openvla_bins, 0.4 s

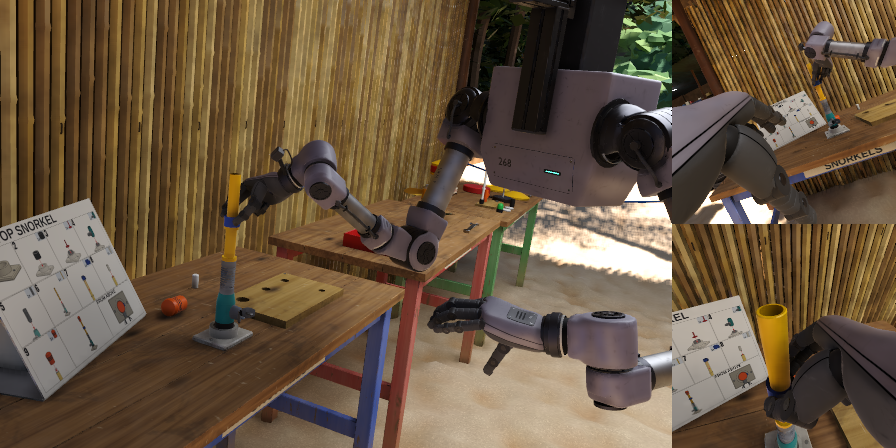R -222 -15 1336, -61 77 -15, -55 -28 79, 35, tips 16 21 124, 23 70 125, 5 71 125, -12 43 56, -28 40 51. L 209 191 1007, -57 57 59, 68 73 -5, 96, tips 15 12 123, 26 -105 124, 5 -106 125, -16 -106 122, -40 -102 103. Base. Camera 587, 11 -97 -22

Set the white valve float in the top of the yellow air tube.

148 105 137 128 126 130 130 127 126 129 128 132 128 128 130 128 128 127 134 128 127 132 128 128 128 128 128 128 255 128 128 128 128 128 128 128 128 128 128 128 128 128 128 128 128 128 128
